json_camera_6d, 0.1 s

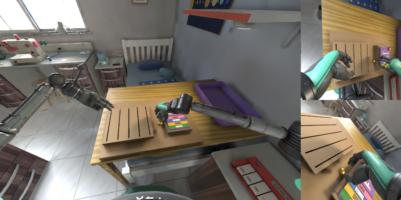R 63 102 579, 0 73 68, -53 -58 62, 32, tips 15 23 124, 24 70 125, 7 70 125, -10 40 66, -22 39 59. L -206 35 502, 82 57 5, 12 -7 -99, 21, tips 11 -37 124, 21 -80 125, 4 -67 125, -10 -40 66, -22 -39 59. Base. Head -2 41. Camera 558, 0 -73 -69
{"right": {"position": [0.063, 0.102, 0.579], "rotation": [-0.850, 0.359, -0.386, -0.527, -0.580, 0.621], "gripper": 0.032, "thumb": [0.015, 0.023, 0.124], "index": [0.024, 0.070, 0.125], "middle": [0.007, 0.070, 0.125], "ring": [-0.010, 0.040, 0.066], "little": [-0.022, 0.039, 0.059]}, "left": {"position": [-0.206, 0.035, 0.502], "rotation": [0.563, -0.817, 0.126, 0.115, -0.073, -0.991], "gripper": 0.021, "thumb": [0.011, -0.037, 0.124], "index": [0.021, -0.080, 0.125], "middle": [0.004, -0.067, 0.125], "ring": [-0.010, -0.040, 0.066], "little": [-0.022, -0.039, 0.059]}, "base": [0.000, 0.000, 0.000], "head": [-0.030, 0.711]}

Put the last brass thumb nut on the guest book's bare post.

{"right": {"position": [0.063, 0.112, 0.588], "rotation": [-0.850, 0.362, -0.382, -0.527, -0.586, 0.616], "gripper": 0.032, "thumb": [0.015, 0.023, 0.124], "index": [0.024, 0.071, 0.125], "middle": [0.007, 0.070, 0.125], "ring": [-0.010, 0.040, 0.066], "little": [-0.022, 0.040, 0.058]}, "left": {"position": [-0.206, 0.035, 0.502], "rotation": [0.563, -0.817, 0.126, 0.115, -0.073, -0.991], "gripper": 0.021, "thumb": [0.011, -0.037, 0.124], "index": [0.020, -0.080, 0.125], "middle": [0.004, -0.066, 0.125], "ring": [-0.010, -0.040, 0.066], "little": [-0.021, -0.039, 0.060]}, "base": [0.000, 0.000, 0.000], "head": [-0.029, 0.711]}
